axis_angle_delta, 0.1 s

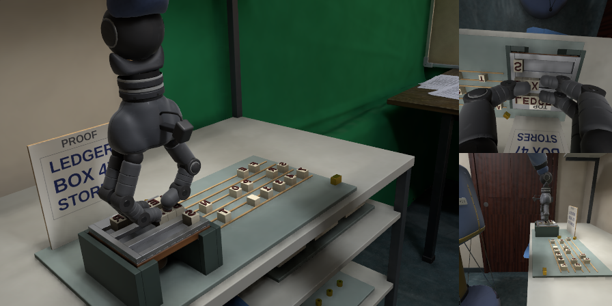R 652 57 107, 1 -2 -100, -12 99 -2, 14, tips 0 -20 159, 15 17 161, -15 17 160. Base. Camera 125 316 421, 74 -56 -37, -62 -79 -5

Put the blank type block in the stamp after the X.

position: 0.3 -1.3 1.3; gripper: 1.7; thumb: 0.0 0.0 0.0; index: 0.0 0.2 0.0; middle: 0.0 0.2 0.0
base: 0.0 0.0 0.0
